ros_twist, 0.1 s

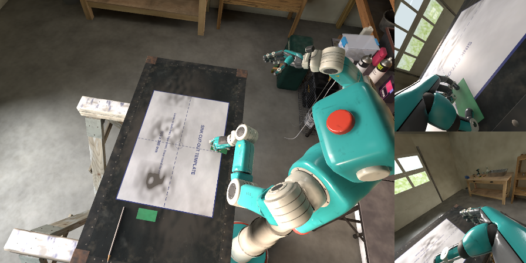R 348 -104 1481, 29 86 -42, 92 -37 -11, 63, tips 10 -8 81, 14 69 82, 3 70 83, -8 70 80, -19 69 68. L 339 52 1136, 0 1 -100, -73 -69 -1, 22, tips 10 -9 72, 10 -52 72, 4 -29 49, -7 -27 44, -14 -26 40. Camera 20 430 2035, 41 -33 -85, -58 -81 4

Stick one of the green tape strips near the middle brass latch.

right_twist: {linear: {x: 0.009, y: -0.003, z: -0.002}, angular: {x: 0.00, y: 0.00, z: 0.00}}
right_gripper: {position: 0.063}
right_thumb: {thumb_x: 0.000, thumb_y: 0.000, thumb_z: 0.000}
right_index: {index_x: 0.000, index_y: 0.000, index_z: 0.000}
right_middle: {middle_x: 0.000, middle_y: 0.000, middle_z: 0.000}
right_ring: {ring_x: 0.000, ring_y: 0.000, ring_z: 0.000}
right_little: {little_x: 0.000, little_y: 0.000, little_z: 0.000}
left_twist: {linear: {x: -0.019, y: 0.087, z: 0.090}, angular: {x: 0.21, y: -0.22, z: 0.00}}
left_gripper: {position: 0.028}
left_thumb: {thumb_x: 0.000, thumb_y: 0.020, thumb_z: 0.003}
left_index: {index_x: -0.005, index_y: -0.022, index_z: 0.002}
left_middle: {middle_x: 0.000, middle_y: 0.000, middle_z: 0.000}
left_ring: {ring_x: 0.000, ring_y: 0.000, ring_z: 0.000}
left_little: {little_x: 0.000, little_y: 0.000, little_z: 0.000}
